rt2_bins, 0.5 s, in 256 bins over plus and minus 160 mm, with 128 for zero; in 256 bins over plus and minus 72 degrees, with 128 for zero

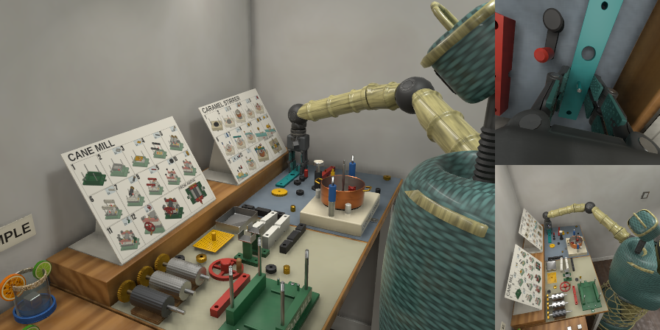R 969 -349 19, 0 0 -100, 90 45 0, 35. Base. Camera -284 712 632, 79 -51 -34, -55 -83 -3

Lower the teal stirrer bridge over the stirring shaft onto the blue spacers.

0 127 128 156 128 128 128 196 128 128 128
